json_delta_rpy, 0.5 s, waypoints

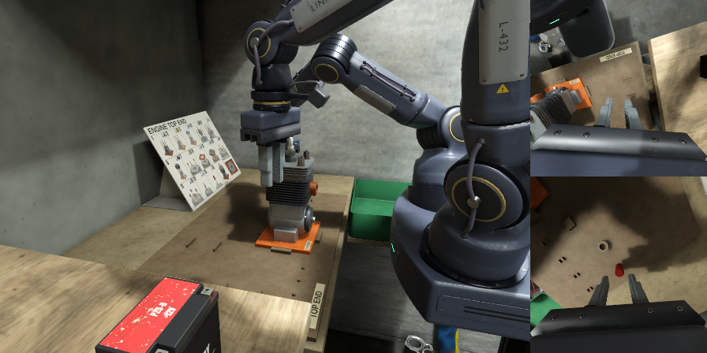R 523 -344 892, 0 0 -100, 87 -50 0, 35. L 406 188 1051, 0 0 -100, 37 93 0, 21. Base. Camera 242 742 1242, 29 -91 -31, -95 -30 -1

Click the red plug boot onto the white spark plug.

{"right": {"position": {"x": 1.2, "y": -0.9, "z": -50.0}, "rotation": {"roll": -0.1, "pitch": -0.3, "yaw": 0.5}}, "left": {"position": {"x": 0.1, "y": 0.0, "z": 0.0}}, "base": {"forward": 0.1, "left": 0.0, "turn_left": 0.0}}
